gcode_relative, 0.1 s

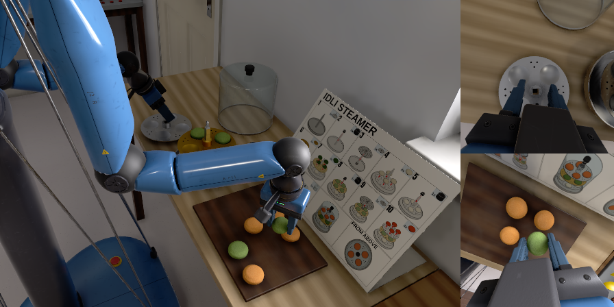R 420 -345 80, 12 8 -99, 58 -82 1, 40. L 350 226 62, 50 0 -87, 0 -100 0, 46. Base. Camera 16 -785 744, 39 68 -63, 88 -47 5

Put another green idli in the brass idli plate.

T1 G91 G1 X-9.2 Y20.2 Z5.4 A0.0 B0.0 C0.0 S38.0
